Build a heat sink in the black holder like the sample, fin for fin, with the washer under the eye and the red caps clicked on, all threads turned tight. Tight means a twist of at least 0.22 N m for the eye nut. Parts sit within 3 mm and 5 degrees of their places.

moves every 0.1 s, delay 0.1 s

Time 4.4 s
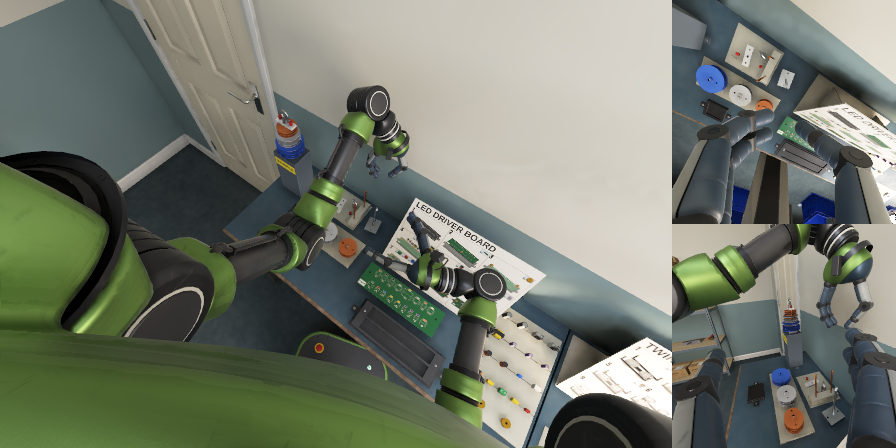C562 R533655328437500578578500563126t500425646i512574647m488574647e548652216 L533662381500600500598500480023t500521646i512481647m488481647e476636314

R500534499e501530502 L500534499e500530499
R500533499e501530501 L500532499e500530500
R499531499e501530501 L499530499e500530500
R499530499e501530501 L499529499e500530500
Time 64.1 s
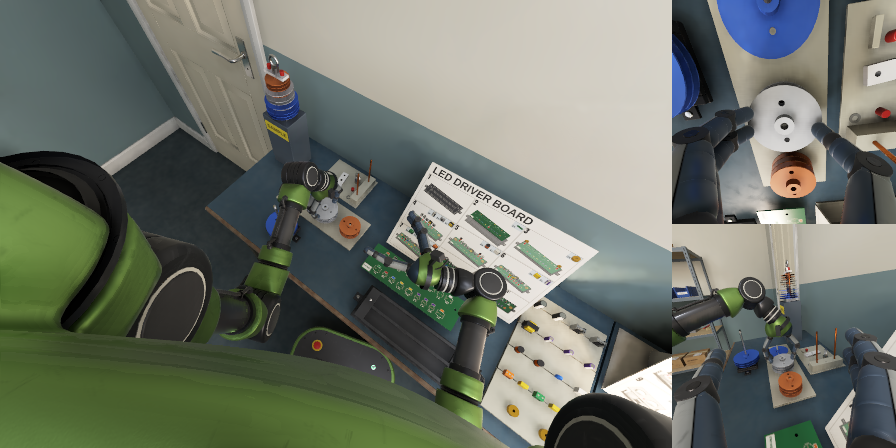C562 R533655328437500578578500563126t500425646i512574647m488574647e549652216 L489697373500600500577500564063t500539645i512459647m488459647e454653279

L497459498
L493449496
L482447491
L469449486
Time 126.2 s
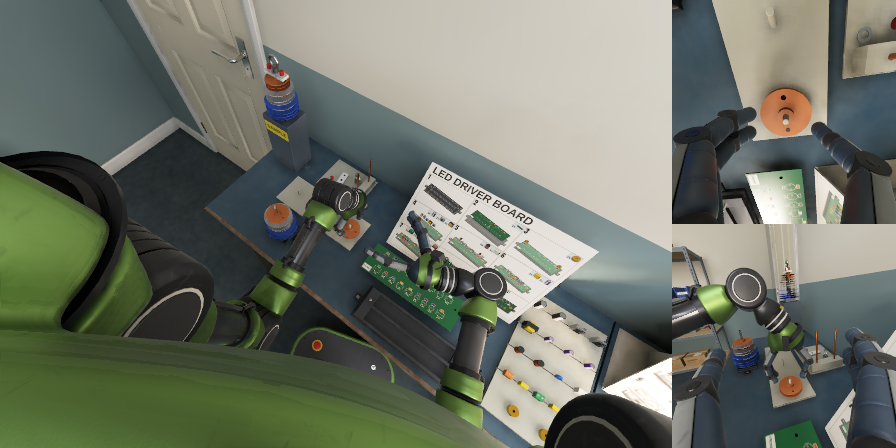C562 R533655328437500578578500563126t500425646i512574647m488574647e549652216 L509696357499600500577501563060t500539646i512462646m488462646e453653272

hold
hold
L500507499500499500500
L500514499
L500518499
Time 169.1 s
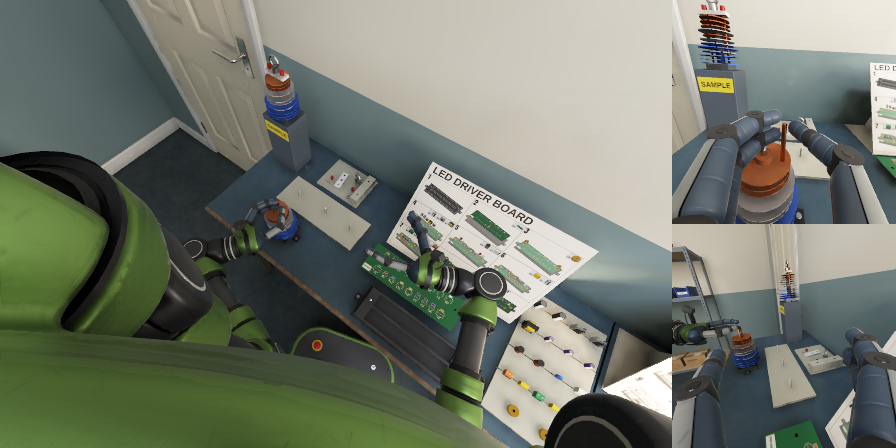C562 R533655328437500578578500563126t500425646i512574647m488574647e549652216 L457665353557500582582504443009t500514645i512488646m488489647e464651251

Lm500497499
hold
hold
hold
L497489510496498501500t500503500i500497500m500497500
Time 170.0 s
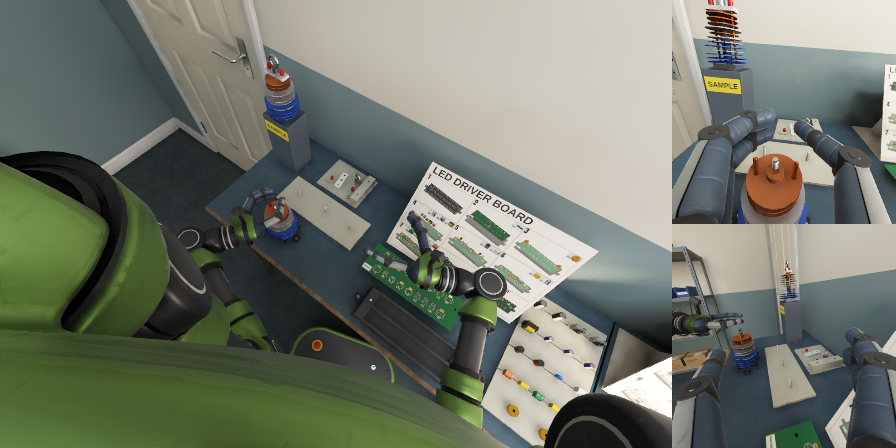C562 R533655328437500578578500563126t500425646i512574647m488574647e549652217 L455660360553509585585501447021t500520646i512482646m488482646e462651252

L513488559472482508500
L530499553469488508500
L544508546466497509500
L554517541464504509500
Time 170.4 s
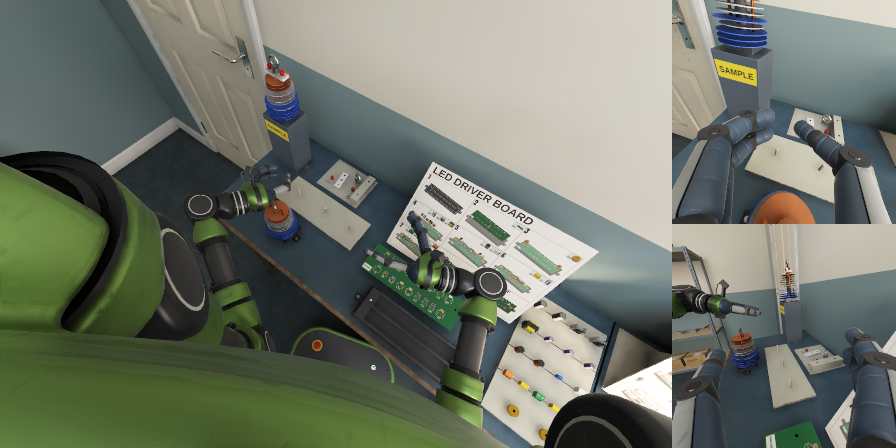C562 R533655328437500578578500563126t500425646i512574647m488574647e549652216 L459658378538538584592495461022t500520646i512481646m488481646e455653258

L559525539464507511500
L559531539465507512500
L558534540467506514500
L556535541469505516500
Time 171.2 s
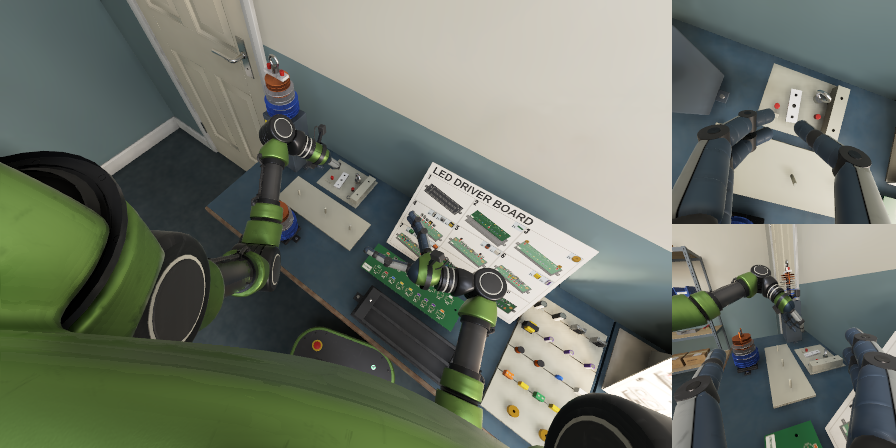C562 R533655328437500578578500563126t500425646i512574647m488574647e549652216 L492680403524590536591492458022t500520646i512481646m488481646e453646302

L531531515474509520500
L518524502476510518500
L509517494480510515500
L503510493487507510500
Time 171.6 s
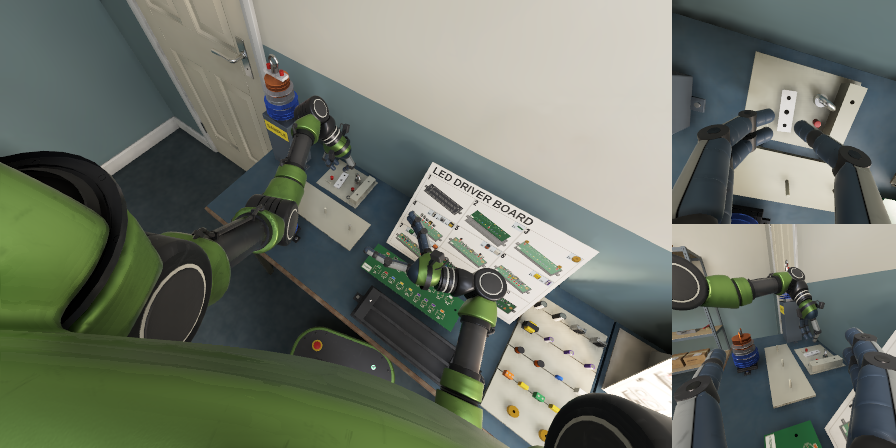C563 R533655328437500578578500563126t500425646i512574647m488574647e549652215 L501690408506599509588499452022t500520646i512481646m488481646e463632324

hold
hold
L500499498
hold
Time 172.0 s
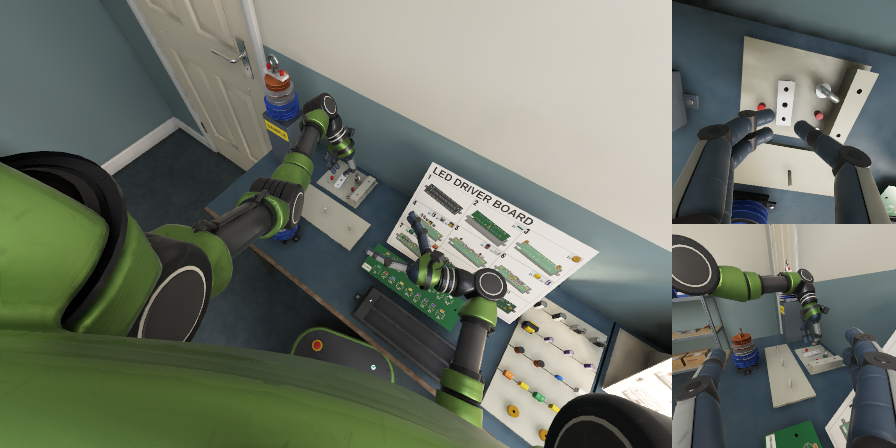C563 R533655328437500578578500563126t500425646i512574647m488574647e549652216 L501692406500600500586500448022t500520646i512481646m488481646e466626331

hold
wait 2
L500509499500499500500
L500518500
L500527500
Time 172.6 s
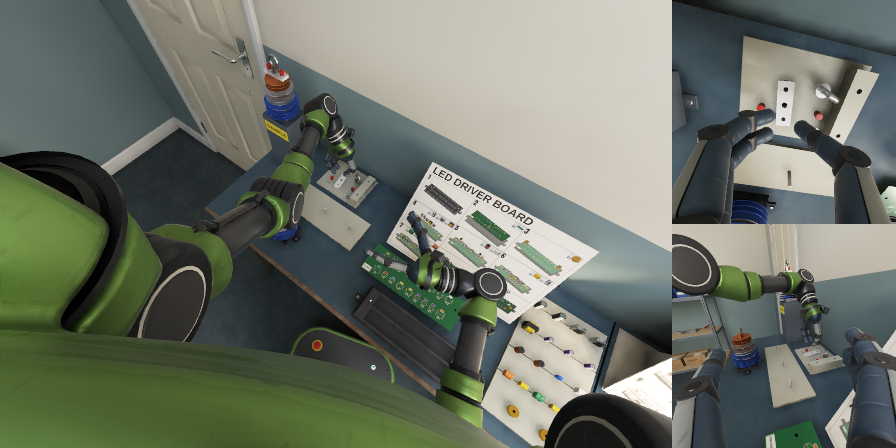C563 R533655328437500578578500563126t500425646i512574647m488574647e549652216 L501693406500600500586500449022t500520646i512481646m488481646e466626332

L500530500500499500500
L500527499
L500521499
L499513498
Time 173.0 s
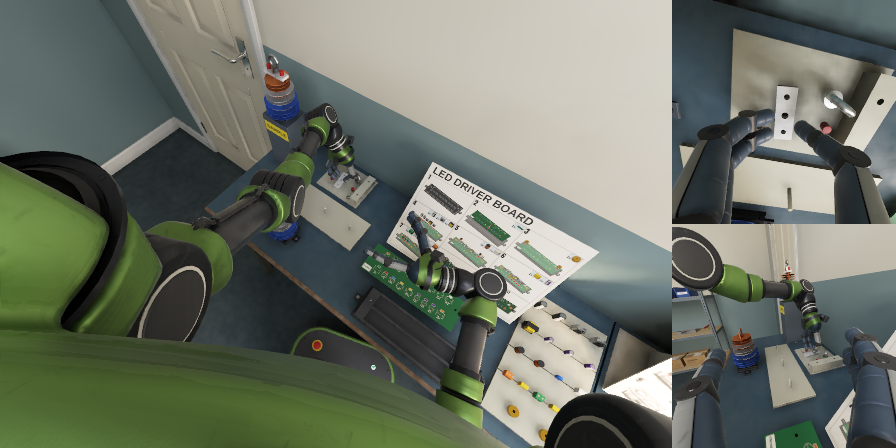C563 R533655328437500578578500563126t500425646i512574647m488574647e549652215 L502702406500600500586500449022t500520646i512481646m488481646e467623334

hold
hold
hold
L500499499
hold
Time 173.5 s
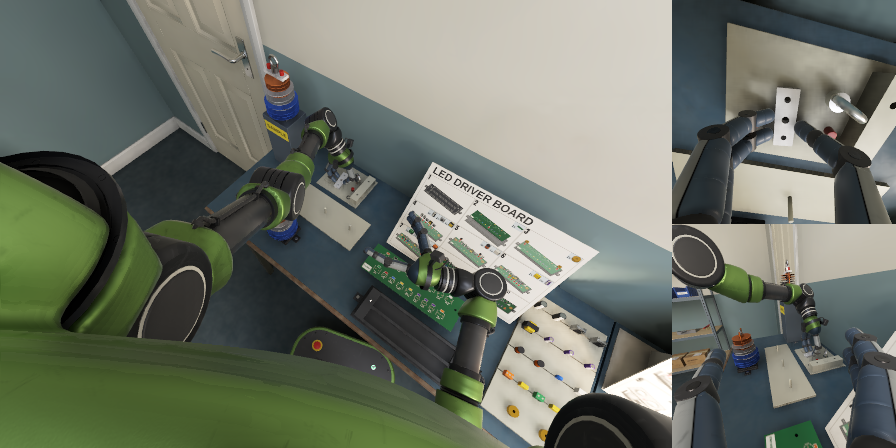C563 R533655328437500578578500563126t500425646i512574647m488574647e549652216 L501704406500600500586500449022t500520646i512481646m488481646e467622335

Lt500495500i500503500m500504500
Li500504500
Lt500494500i500504500m500505500
Lt500498499i500499500m500501500
Lt500496498i500502499m500502499
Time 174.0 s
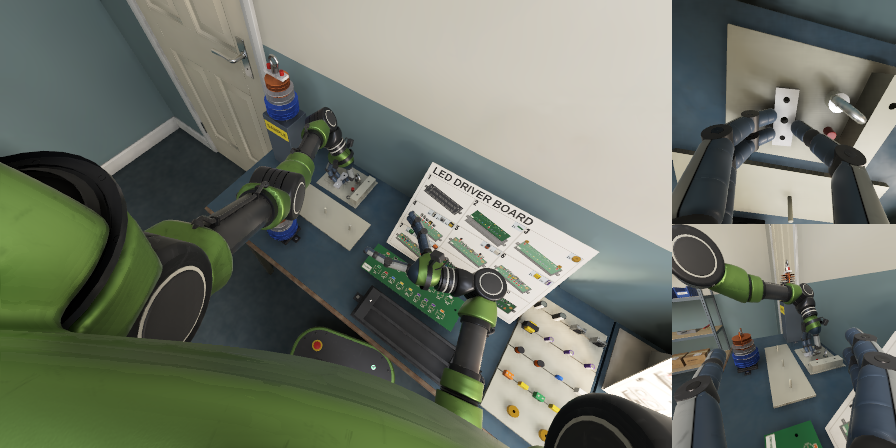C563 R533655328437500578578500563126t500425646i512574647m488574647e549652216 L501704407500600500586500449015t500516646i512484647m488484647e467622335

Lt500495498i500503499m500503499
hold
Lt500496499i500503499m500504499
Lt500496499i500504499m500504499
Lt500496498i500504499m500505498
Lt500495498i500504499
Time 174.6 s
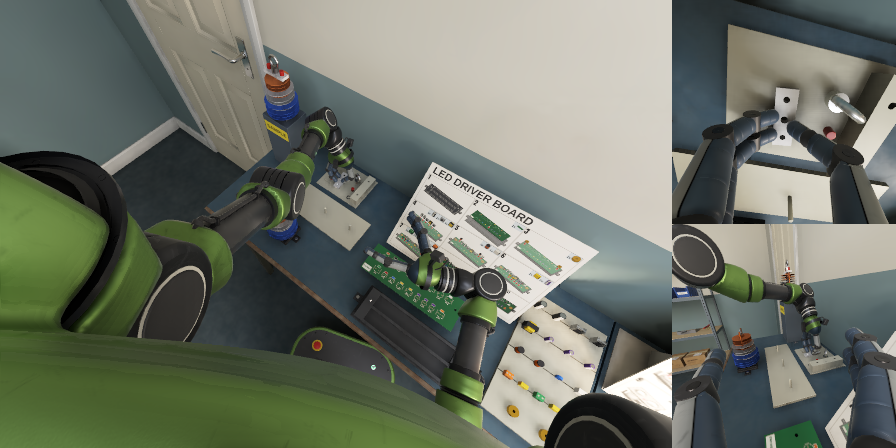C562 R533655328437500578578500563126t500425646i512574647m488574647e549652216 L501704407500600500586500449008t500512644i512486646m488486646e467622335

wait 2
L500485499
L499469498500499500500
L495454494500496500500
L489449487500491500500
L481455479500484500500
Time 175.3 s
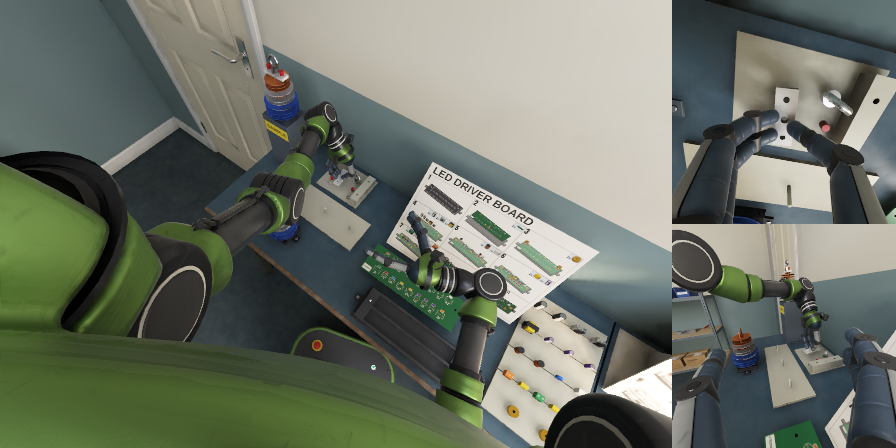C563 R533655328437500578578500563126t500425646i512574647m488574647e549652215 L501697406500600500587500450008t500512644i512486646m488486646e466625332

L475465472500479500500
L471474468500475500500
L469478466499473500500
L468480466499472500500
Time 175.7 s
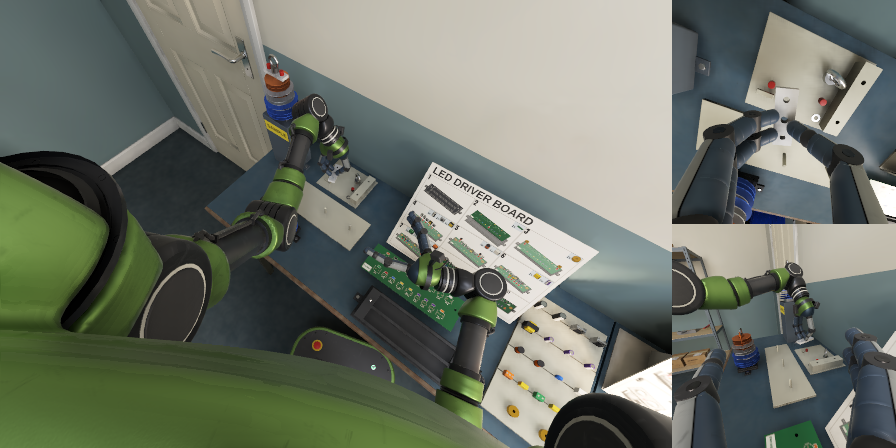C563 R533655328437500578578500563126t500425646i512574647m488574647e549652216 L495685400500600501594500467008t500512644i512486646m488486646e461636321

L468480465499472500500
L469480465500472500500
L469480465500473500500
L469481466500473500500
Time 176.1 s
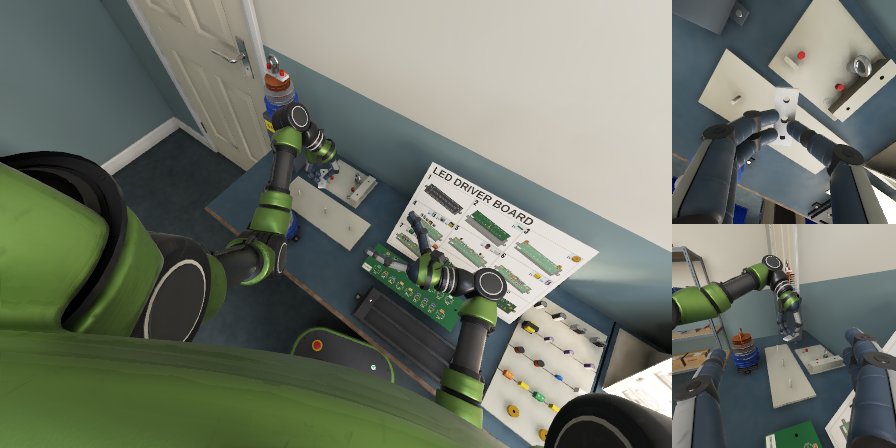C562 R533655328437500578578500563126t500425646i512574647m488574647e549652216 L486679390500600500600500496008t500512644i512486646m488486646e456644307

L469481466500473500500
L469481467500472500500
L469480466500472500500
L469480466499472500500
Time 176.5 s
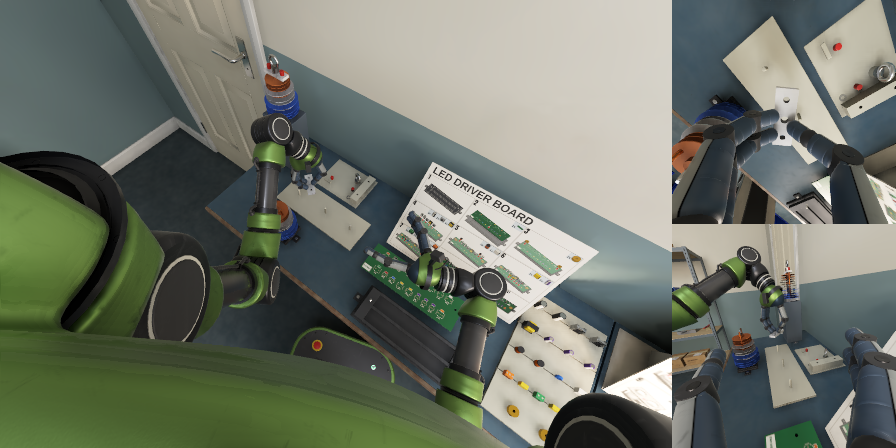C562 R533655328437500578578500563126t500425646i512574647m488574647e549652216 L476674380500600501597500525008t500512644i512486646m488486646e453649295

L469480466499473500500
L469481467499473500500
L468481467500473501500
L469482467500473501500
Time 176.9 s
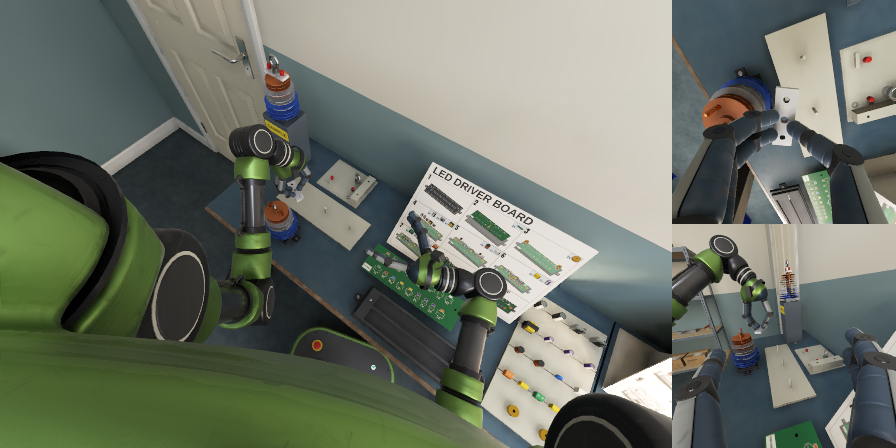C562 R533655328437500578578500563126t500425646i512574647m488574647e549652216 L467668370501600500585499552008t500512644i512486646m488486646e451652284

L470484467500473501500
L475491472500477500500
L480499478500482500500
L488503486
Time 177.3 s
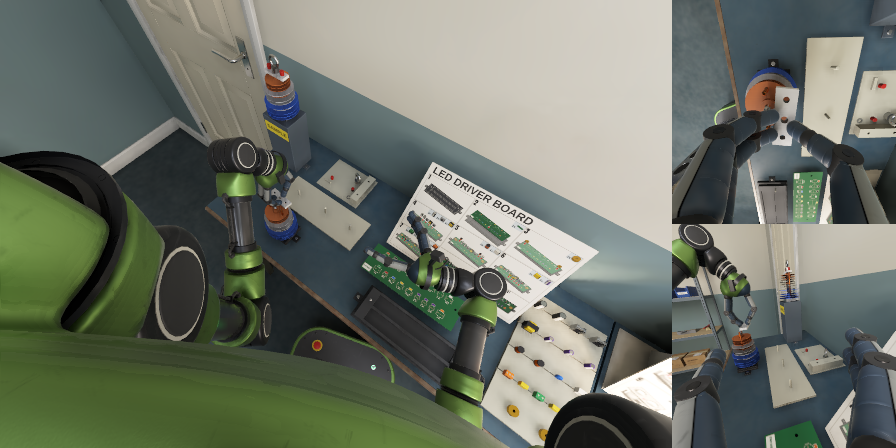C562 R533655328437500578578500563126t500425646i512574647m488574647e549652216 L458663360500600500568500574008t500512644i512486646m488486646e450653274

hold
hold
hold
L499499499
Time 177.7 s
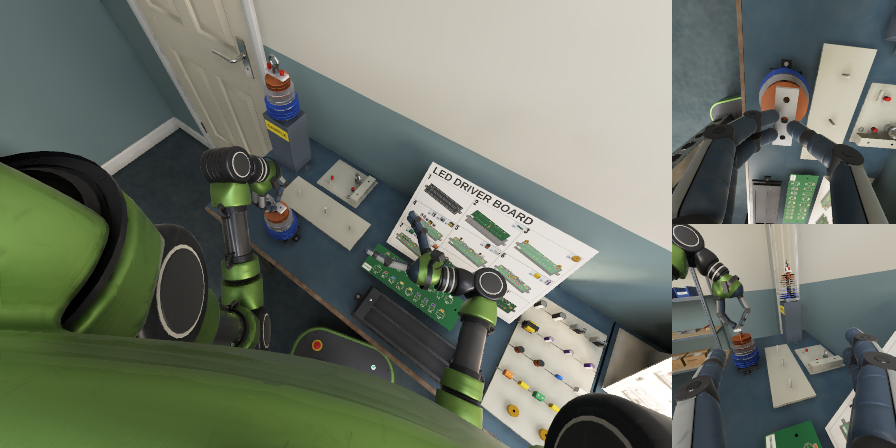C562 R533655328437500578578500563126t500425646i512574647m488574647e549652216 L455664357500600500561500580008t500512644i512486646m488486646e450653270

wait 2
L500502499500500501500
L500505500
L500506499
L500506499
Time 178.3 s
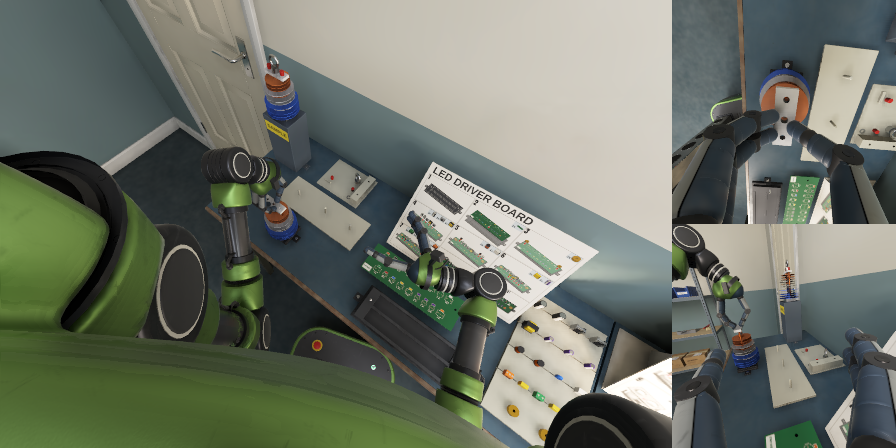C562 R533655328437500578578500563126t500425646i512574647m488574647e549652216 L454665357499600500561500580008t500512644i512486646m488486646e451653269

L500505499
L500505499
hold
hold
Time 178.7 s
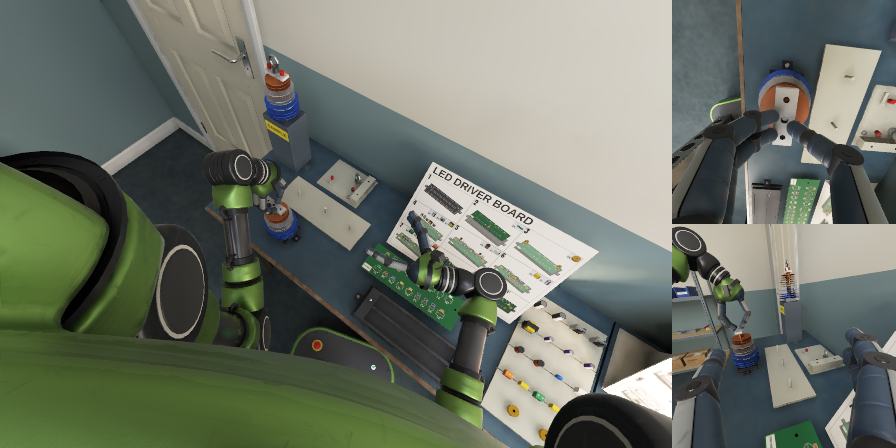C562 R533655328437500578578500563126t500425646i512574647m488574647e549652216 L454666357499600500561500580008t500512644i512486646m488486646e451653268

hold
hold
L500504499
L500507499
L499509499
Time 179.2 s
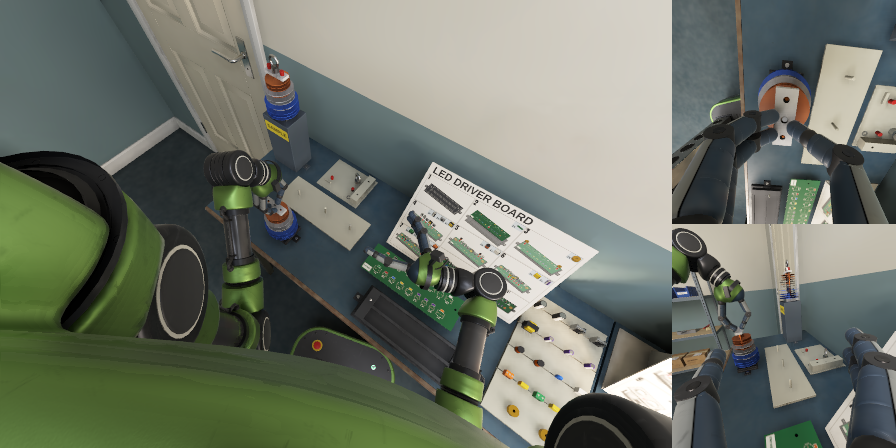C562 R533655328437500578578500563126t500425646i512574647m488574647e549652216 L454667357499600500561500580008t500512644i512486646m488486646e451653268

L499509499
hold
L500503499
L500501499
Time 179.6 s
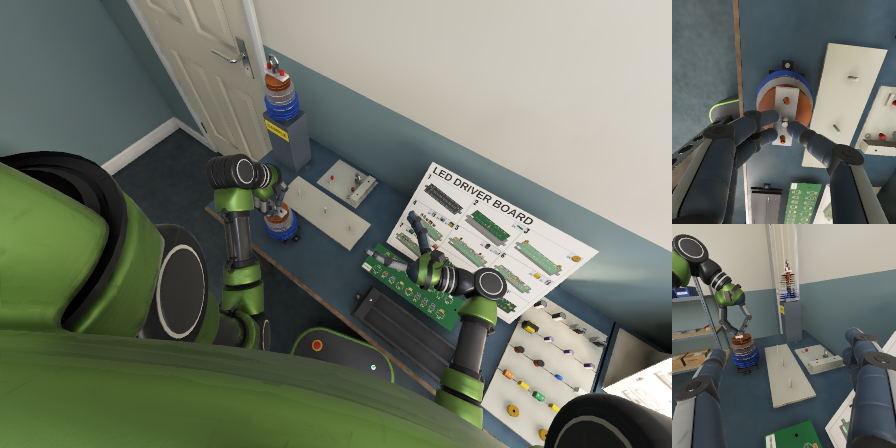C562 R533655328437500578578500563126t500425646i512574647m488574647e549652216 L454670357499600500561500580008t500512644i512486646m488486646e451653266

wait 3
Lt500496498i500503499
Lt500501500i500499500m500499500
Lt500507501i500495501m500495501
Lt500509501i500494501m500494501
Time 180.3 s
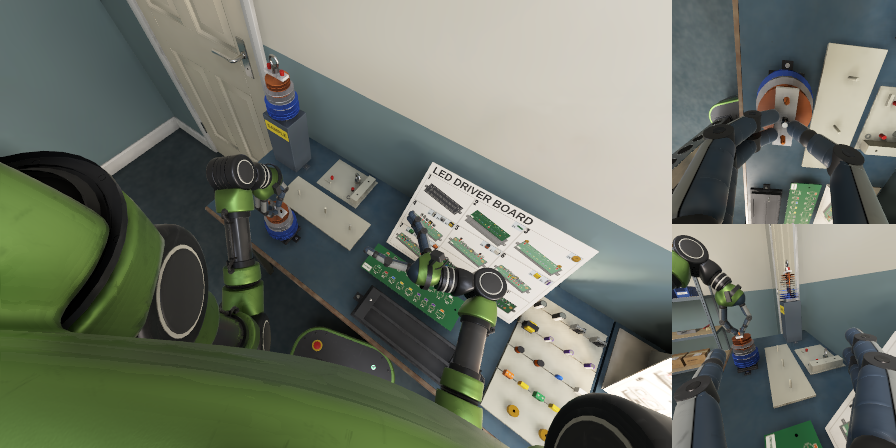C562 R533655328437500578578500563126t500425646i512574647m488574647e549652216 L454670357499600500561500580008t500512644i512486646m488486646e451653266

Lt500508501
Li500497500
hold
Lm500499500
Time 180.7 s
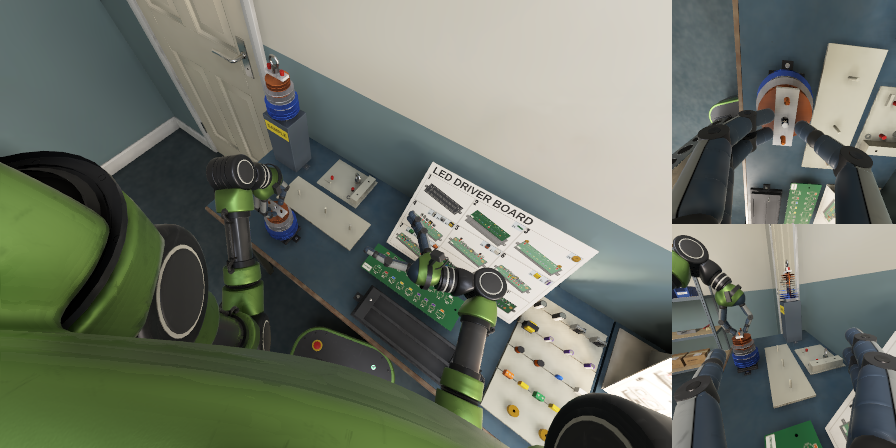C562 R533655328437500578578500563126t500425646i512574647m488574647e549652216 L454670357499600500561500580023t500521645i512480646m488481647e451653266

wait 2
L500486499t500499500i500501500m500501500
L503475501500501500500t500496499i500503499m500504499
L518479510500503500500t500499500i500501500m500501500
L535493519500505500500t500497499i500503499m500503499
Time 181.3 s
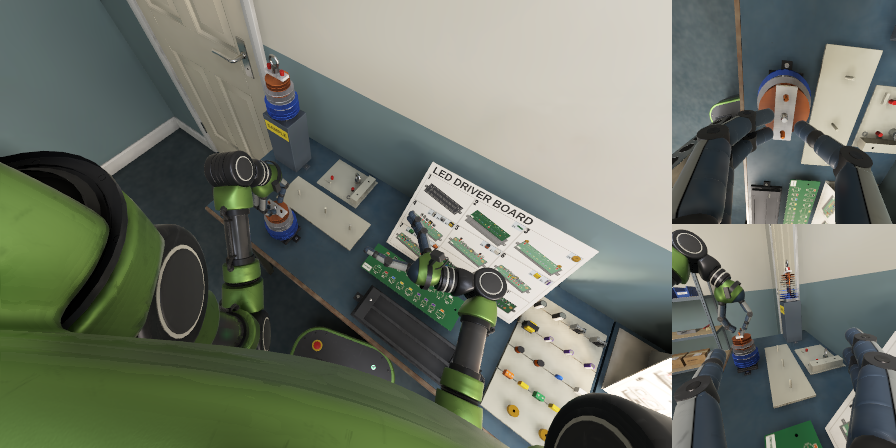C562 R533655328437500578578500563126t500425646i512574647m488574647e549652216 L455666357499600500561500579020t500519645i512482646m488482646e451653268

L548509527499506500500t500499501i500501501m500501501
L555518531499507501500t500499500i500501500m500501500
L558523533499507500500t500496499i500503499m500504499
L558526533500508500500t500500501i500501500m500499500
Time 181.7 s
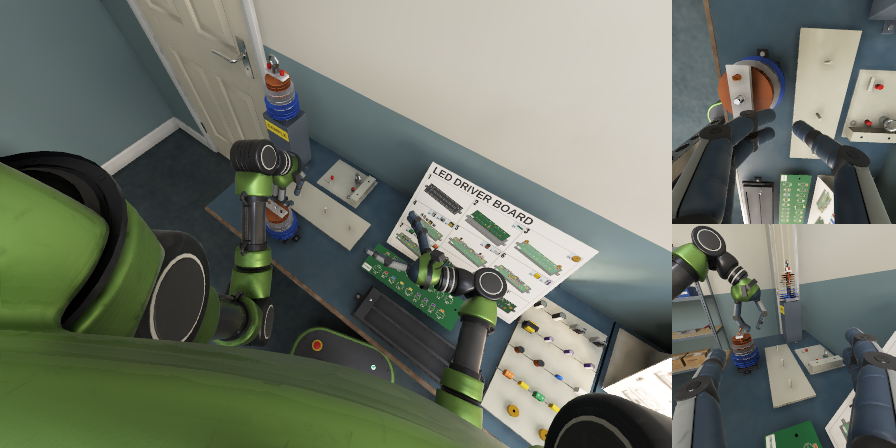C562 R533655328437500578578500563126t500425646i512574647m488574647e549652216 L468668366498600499566502575018t500518645i512483646m488483646e451653276

L558527532500508500500t500501501i500500501m500499501
L558528532500508500500i500499501m500498501
L558529532500508500500
L557530532500507500500
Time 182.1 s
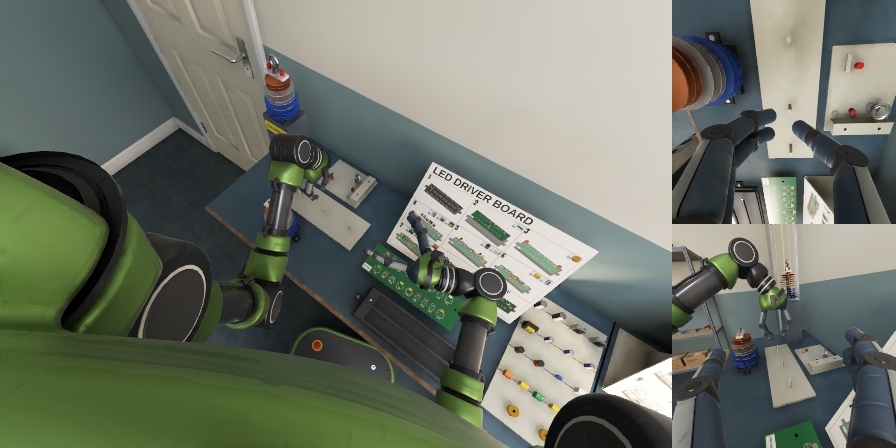C562 R533655328437500578578500563126t500425646i512574647m488574647e549652216 L486677376498600498572503570018t500518646i512483647m488483647e455652285

L556530532500507500500
L552530530500507500500
L542529524
L530526517501504499500
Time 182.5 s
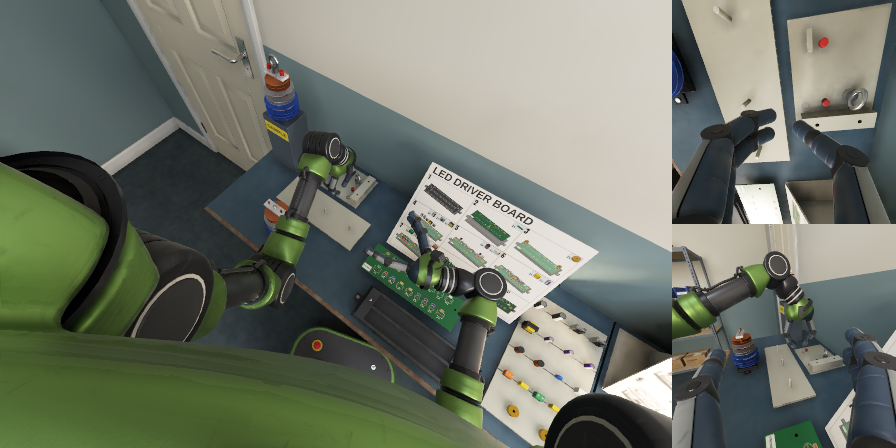C562 R533655328437500578578500563126t500425646i512574647m488574647e549652216 L503686386497600497577504564018t500518646i512483647m488483647e461648296

L517519509
L508510504
hold
L501501500500500500500
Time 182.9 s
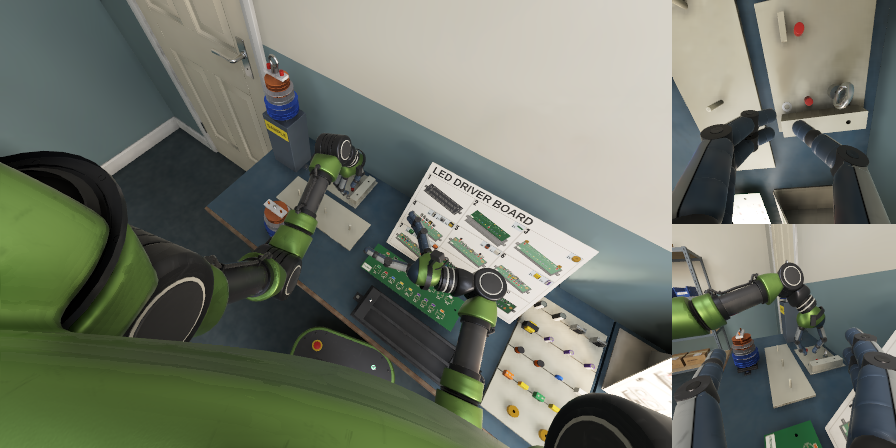C562 R533655328437500578578500563126t500425646i512574647m488574647e549652216 L508692389497600498578504562018t500518646i512483647m488483647e464646300

hold
hold
hold
L496500496499495501500
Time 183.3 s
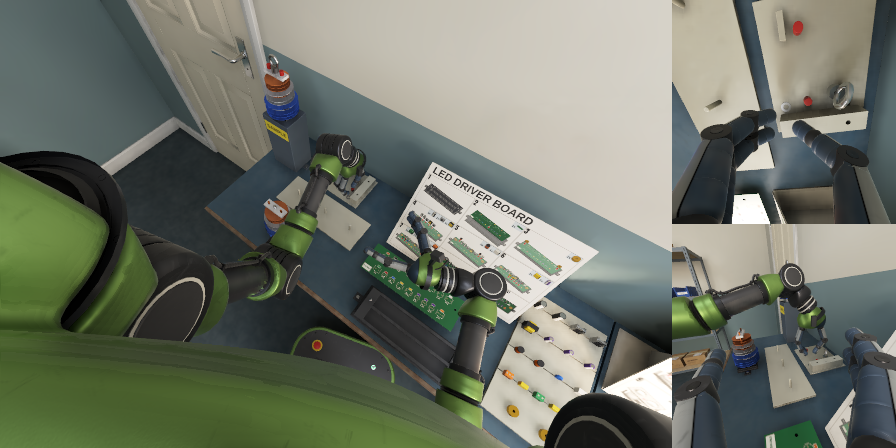C562 R533655328437500578578500563126t500425646i512574647m488574647e549652216 L509692390497600498578504562018t500518646i512483647m488483647e464646300

L492502493498490503500
L489505491497486504500
L489509491496486505500
L492516493497489503500
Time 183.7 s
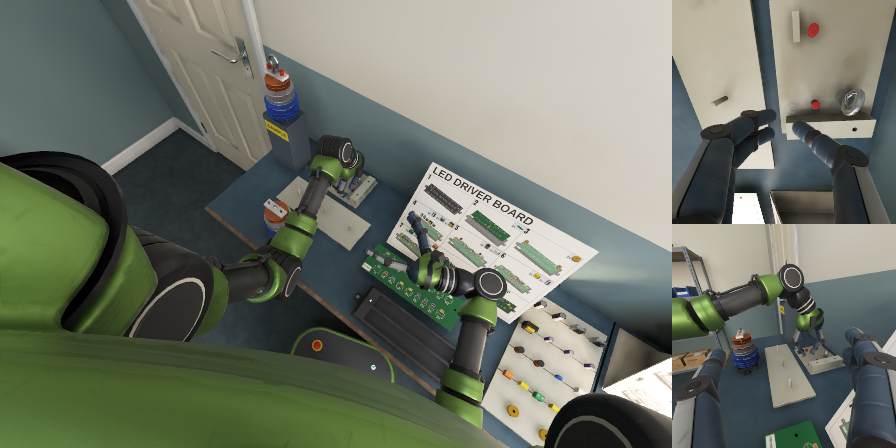C562 R533655328437500578578500563126t500425646i512574647m488574647e549652216 L507693388495600495572507569018t500518646i512483647m488483647e464647299

L495523495
L498526497
L498526498
L499518499
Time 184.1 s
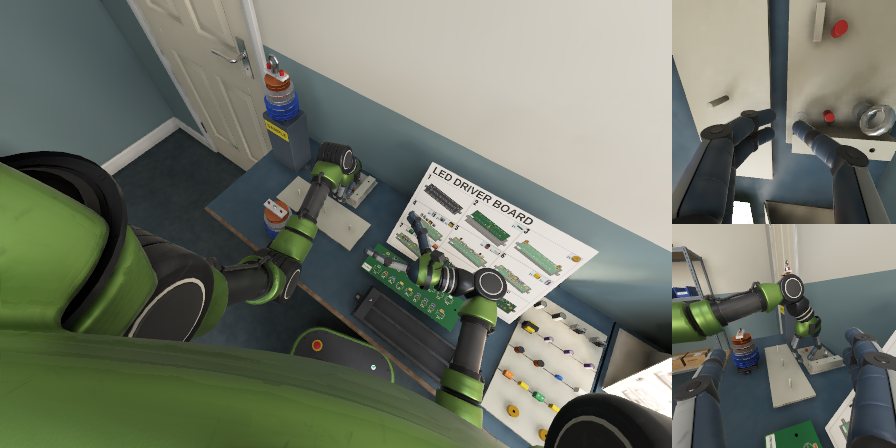C562 R533655328437500578578500563126t500425646i512574647m488574647e549652216 L505700386493599492566510574018t500518646i512483647m488483647e464647298

hold
hold
hold
hold
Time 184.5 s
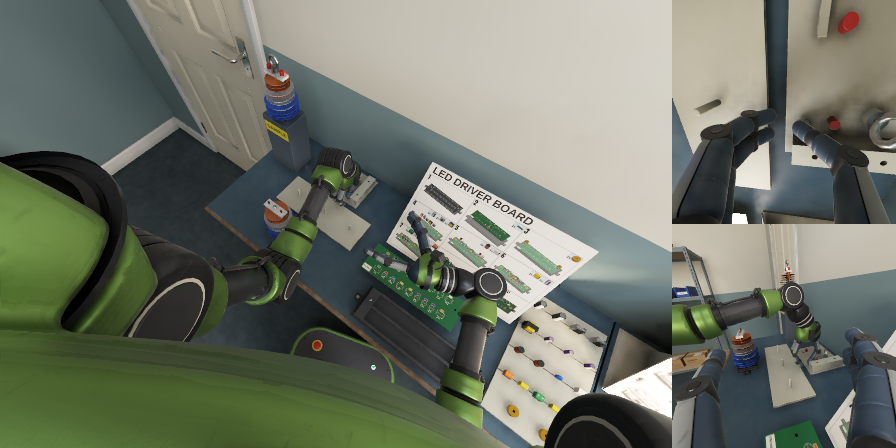C562 R533655328437500578578500563126t500425646i512574647m488574647e549652216 L505704386493599492566510574018t500518646i512483647m488483647e464647298

L500500499
hold
L500502500
L500503500
L497503500
L493502500
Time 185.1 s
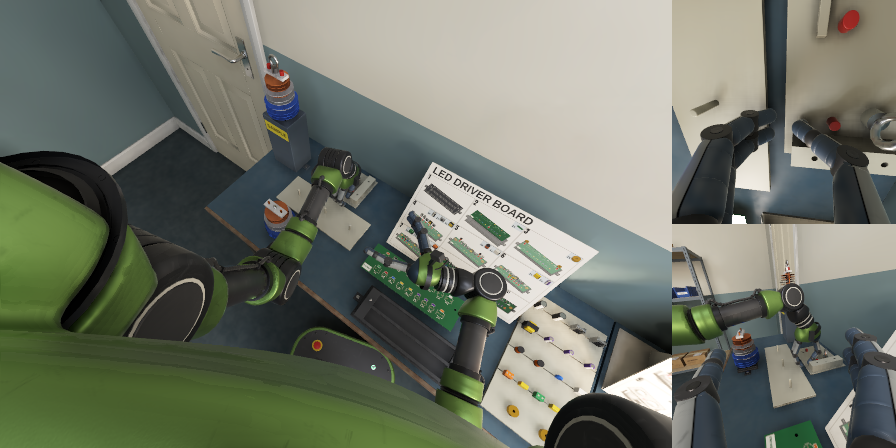C562 R533655328437500578578500563126t500425646i512574647m488574647e549652216 L505704387493599492566510574017t500517645i512483647m488483647e464647298

L490502500t500501500
L489502500
L491502500
Lt500502501
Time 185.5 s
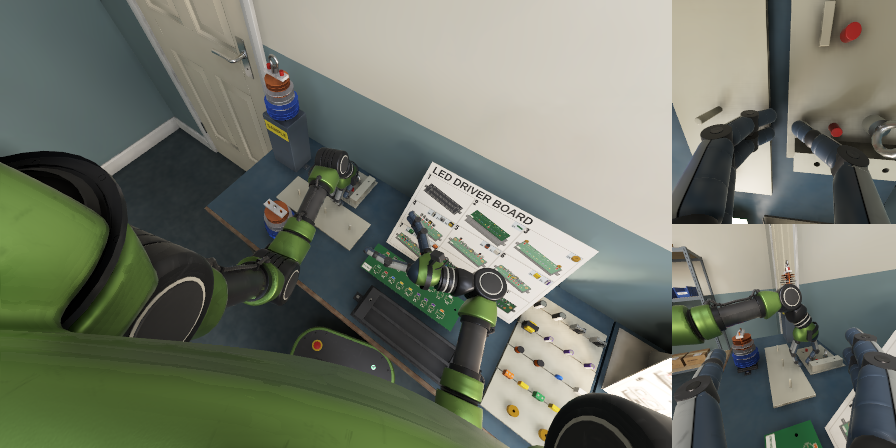C562 R533655328437500578578500563126t500425646i512574647m488574647e549652216 L503704387494600493566510574017t500517645i512483647m488483647e463647298

hold
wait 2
Lt500502501
L499500498
L500491499500501500500
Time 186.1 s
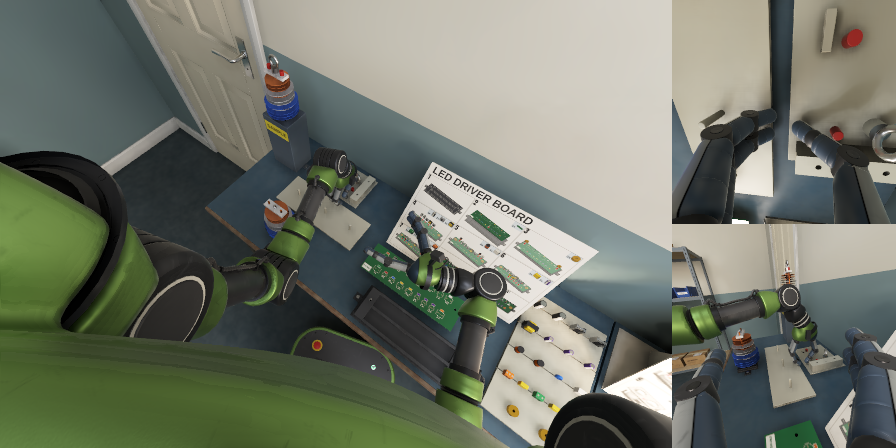C562 R533655328437500578578500563126t500425646i512574647m488574647e549652216 L502704387494600493566510574017t500517645i512483647m488483647e462647298

L502479500500503500500t500502501
L506467503502508498500t500501500
L510461505503513497500t500500499
L510469506504514496500
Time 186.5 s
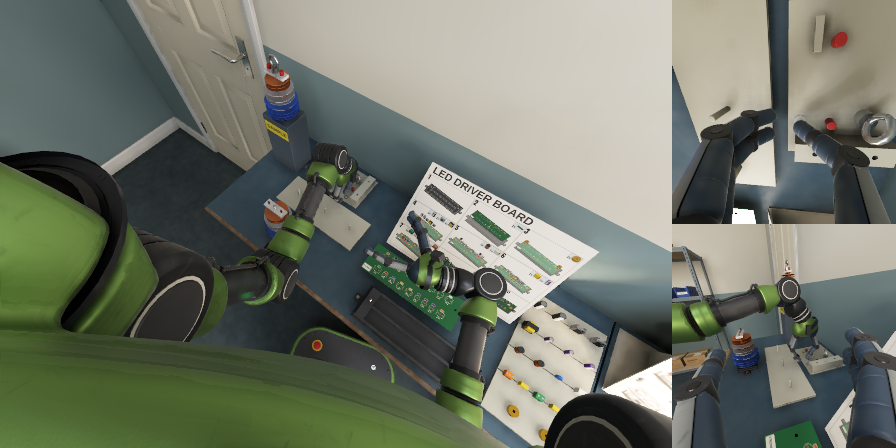C562 R533655328437500578578500563126t500425646i512574647m488574647e549652216 L503699388494600494570509571019t500519646i512483647m488483647e463647298

L509480505503512496500t500499500
L505491504502508497500
hold
L501499500
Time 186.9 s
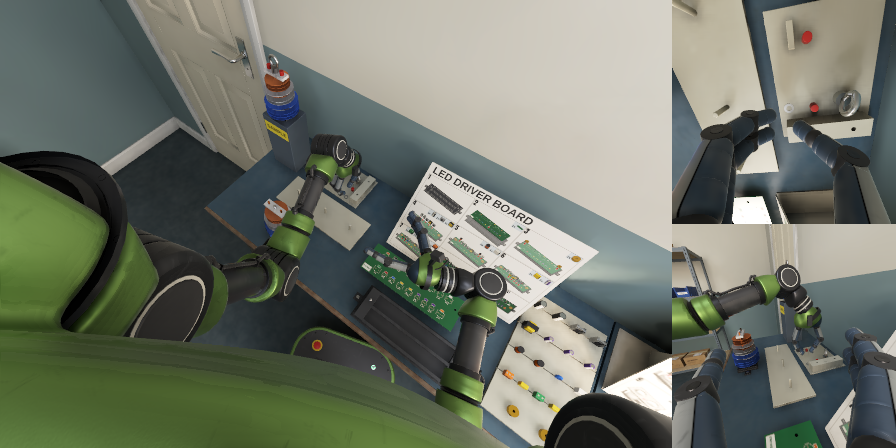C562 R533655328437500578578500563126t500425646i512574647m488574647e549652216 L505692390497600498578504562018t500518646i512483647m488483647e463647300

hold
hold
hold
L501511499
L502522499
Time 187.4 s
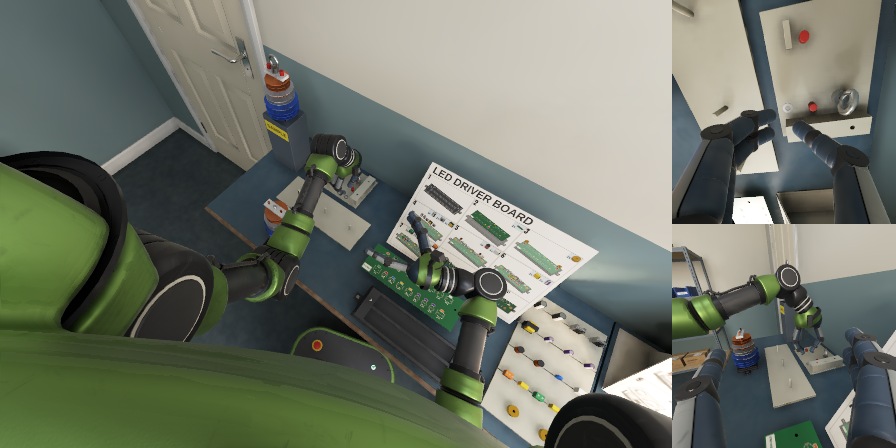C562 R533655328437500578578500563126t500425646i512574647m488574647e549652216 L506692390498600498579503562018t500518646i512483647m488483647e463647300

L502531499
L502533499
L501527499
L500520499
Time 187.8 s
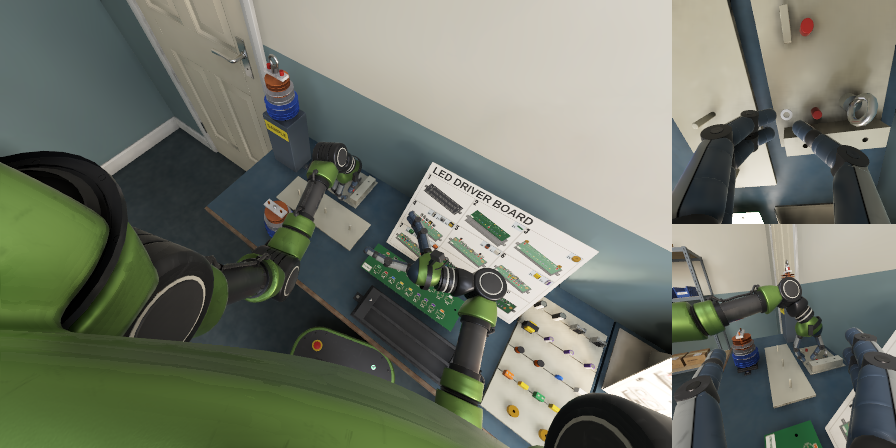C562 R533655328437500578578500563126t500425646i512574647m488574647e549652216 L506701390497600498579504562018t500518646i512483647m488483647e463647299

hold
L499506499
hold
hold
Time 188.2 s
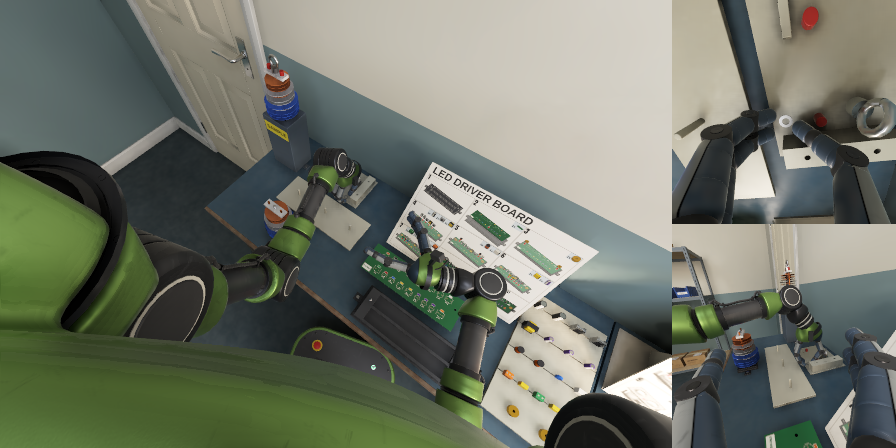C562 R533655328437500578578500563126t500425646i512574647m488574647e549652216 L506705390498600498579503562018t500518646i512483647m488483647e463647299

hold
Lt500496500i500504500m500505500
Lt500495500i500505500m500506500
Lt500495500i500505500m500506500
Lt500495500i500505500m500506500
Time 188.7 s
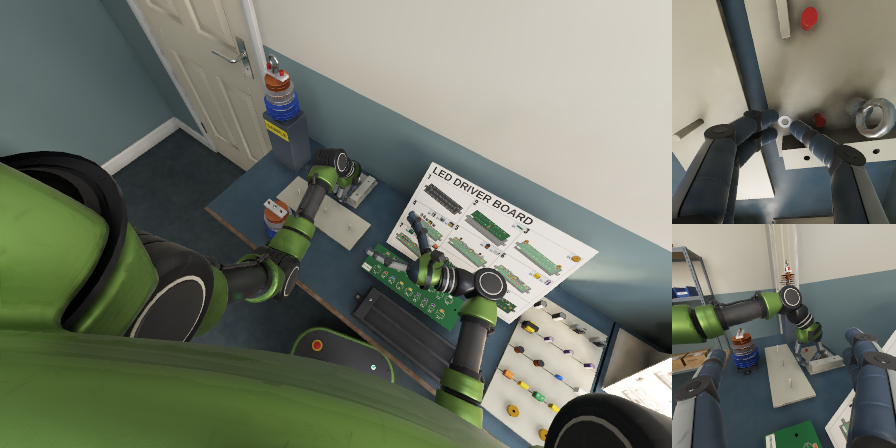C562 R533655328437500578578500563126t500425646i512574647m488574647e549652216 L506705390498600498579503562010t500514645i512487647m488487647e463647299

Lt500495500i500505500m500506500
Lt500495500i500505500m500506500
Lt500495500i500506499m500505499
Lt500499500i500502499m500502499
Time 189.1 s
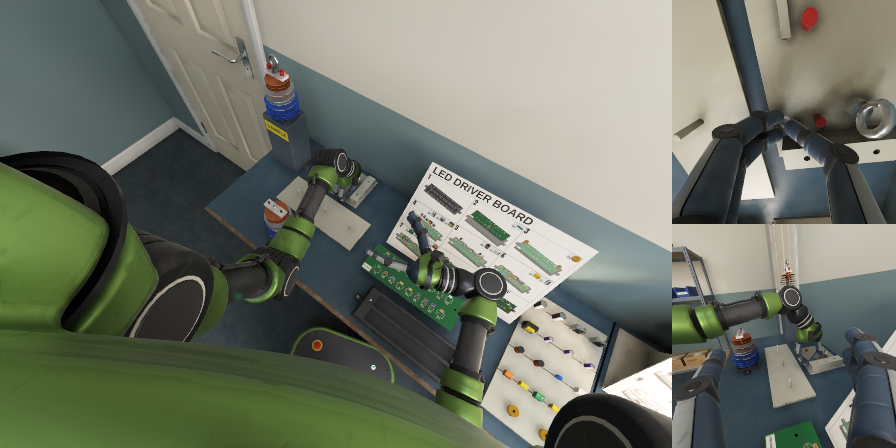C562 R533655328437500578578500563126t500425646i512574647m488574647e549652216 L506705390498600498579503562000t500508645i512492647m488494647e463647299

Lt500496498i500504498m500504498
Lt500495498i500504498m500504498
hold
hold
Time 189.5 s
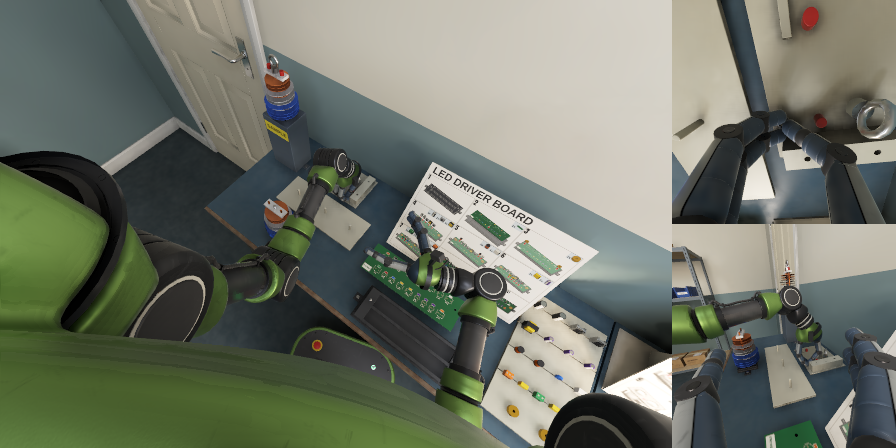C562 R533655328437500578578500563126t500425646i512574647m488574647e549652216 L506705390498600498579503562000t500507645i512494646m488496646e463647299

L500485499m500503499
L498470498
L492454495500499500500
L482448489500497500500
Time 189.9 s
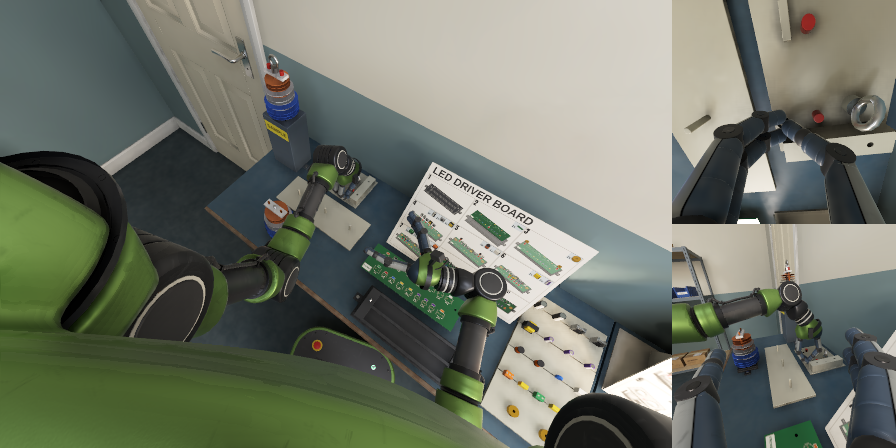C562 R533655328437500578578500563126t500425646i512574647m488574647e549652216 L506701390498600498579503562000t500506645i512494646m488497646e463647299

L467450480501495500500
L455455472501494500500
L446460466500493500500
L442462464500492500500
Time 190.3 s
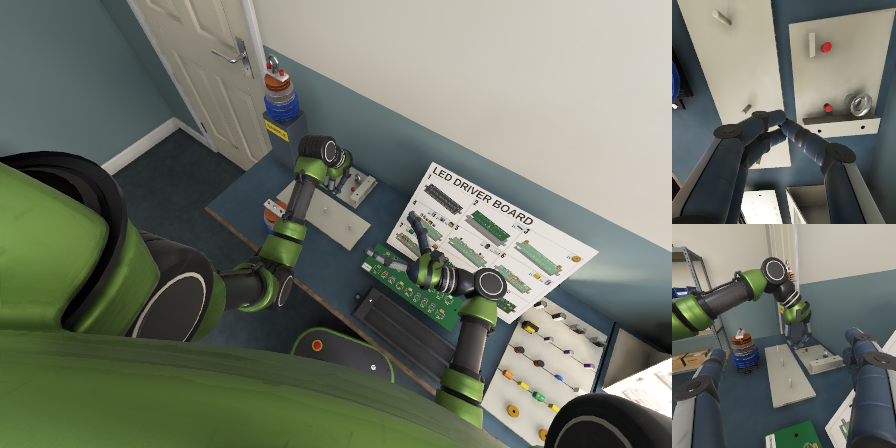C562 R533655328437500578578500563126t500425646i512574647m488574647e549652216 L497686384498600499576502565000t500506645i512494646m488497646e460649294

L441463464500492500500
L441463464500492500500
L441463463500492499500
L440464463500492499500
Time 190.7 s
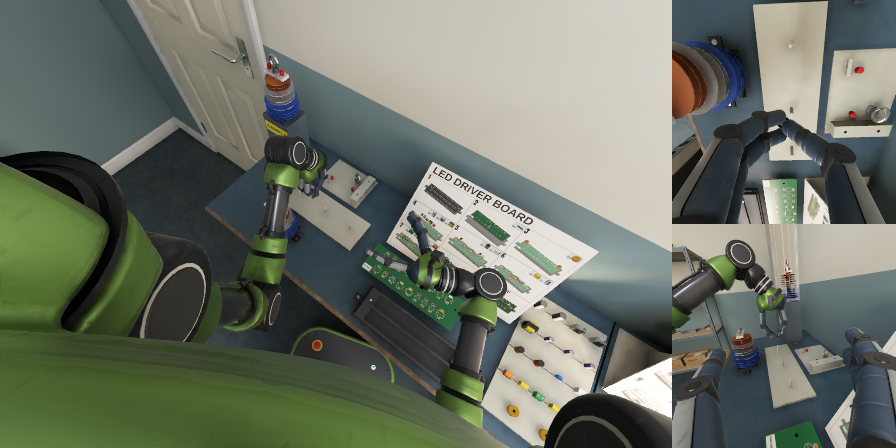C562 R533655328437500578578500563126t500425646i512574647m488574647e549652216 L479674373499600500570501571000t500506645i512494646m488497646e454652284

L441464463500492500500
L443466465500492500500
L451475469500493500500
L462485476500495500500
